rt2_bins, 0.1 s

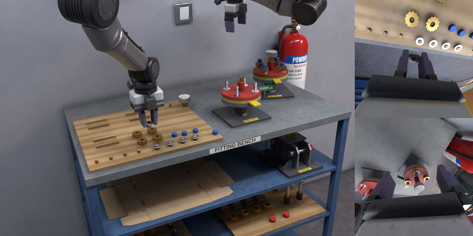R 416 -243 291, 10 -13 -99, 43 -89 16, 94. L 53 335 121, 4 0 -100, -7 -100 0, 25. Base. Camera -942 685 609, 83 -37 -42, -44 -90 -6

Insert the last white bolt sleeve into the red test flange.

0 128 128 128 128 128 128 0 131 110 132 128 128 128 203 128 128 128
